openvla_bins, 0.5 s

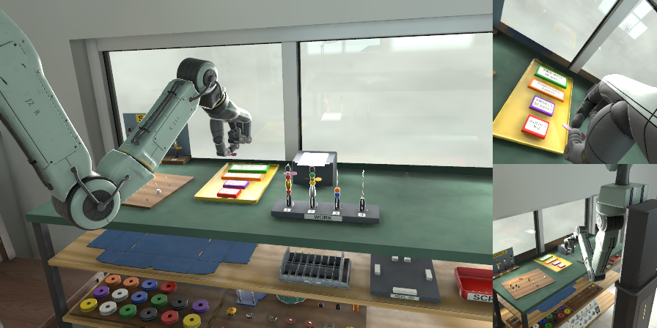R -41 -24 1079, 8 93 37, 51 -36 78, 0, tips 22 44 129, 25 66 131, 8 53 80, -13 50 71. Base. Camera 466, -6 -94 -32

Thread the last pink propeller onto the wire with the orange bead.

216 123 91 125 105 120 0 128 128 128 128 128 128 128 128 128 128 128 128 128 128 128
